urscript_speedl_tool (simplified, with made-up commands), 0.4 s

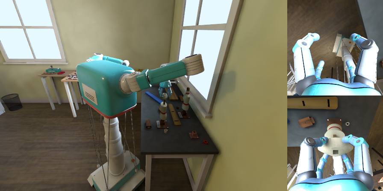R 169 463 915, 2 100 -2, -70 0 -71, 50, tips 0 -31 122, 32 0 122, 0 32 123, -31 0 123. L -190 541 1376, 0 100 1, 97 0 25, 99, tips 0 56 123, 57 0 123, 0 -56 123, -56 0 123. Base. Camera 754, 0 45 89, 100 -1 0

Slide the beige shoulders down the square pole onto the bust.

right: speedl(in_tool([-0.002, 0.000, 0.044, 0.00, 0.00, 0.00]), a=5)
right: rq_move(185)
right: set_thumb([0.000, 0.000, 0.000])
right: set_index([0.000, 0.000, 0.000])
right: set_middle([0.000, 0.000, 0.000])
right: set_ring([0.000, 0.000, 0.000])
left: speedl(in_tool([0.000, 0.000, 0.000, 0.00, 0.00, 0.00]), a=5)
left: rq_move(54)
left: set_thumb([0.000, 0.000, 0.000])
left: set_index([0.000, 0.000, 0.000])
left: set_middle([0.000, 0.000, 0.000])
left: set_ring([0.000, 0.000, 0.000])
set_base([0.000, 0.000, 0.000])
